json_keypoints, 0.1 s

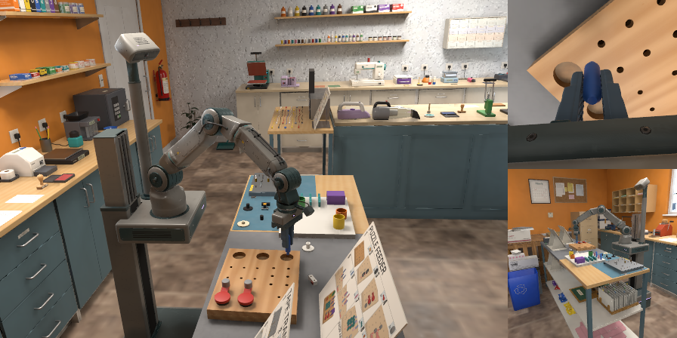R 565 -332 125, -1 0 -100, -56 -83 0, 16. Base. Camera 593 -1512 814, -10 94 -34, 99 9 -4
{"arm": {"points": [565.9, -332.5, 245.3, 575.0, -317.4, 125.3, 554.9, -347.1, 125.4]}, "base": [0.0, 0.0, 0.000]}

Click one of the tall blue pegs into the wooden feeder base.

{"arm": {"points": [566.9, -350.3, 219.5, 574.6, -338.3, 99.4, 558.0, -362.8, 99.6]}}
